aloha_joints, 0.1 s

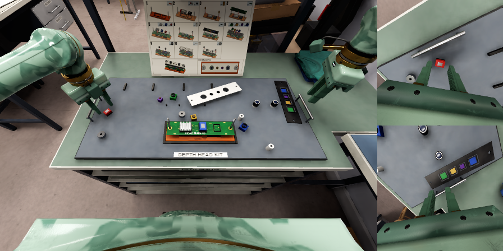R joints 115 68 -106 99 -117 103 -72, 496 -397 113, 0 1 -100, 94 -34 0, 25. L joints 77 55 -67 104 117 -118 -43, 500 302 53, 0 1 -100, 79 -61 -1, 38. Torso joints 254. Base. Head 0 58. Camera 171 0 454, 53 0 -85, 0 -100 0
[1.341, 0.965, -1.168, 1.810, 2.041, -2.065, -0.750, 0.34, 2.011, 1.183, -1.852, 1.728, -2.041, 1.800, -1.256, 0.23, 0.254, 0.000, 0.000, 0.000, 0.000, 1.013]

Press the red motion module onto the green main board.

[1.328, 0.967, -1.161, 1.810, 2.027, -2.051, -0.761, 0.34, 2.011, 1.183, -1.852, 1.729, -2.041, 1.800, -1.256, 0.23, 0.254, 0.000, 0.000, 0.000, -0.002, 1.010]
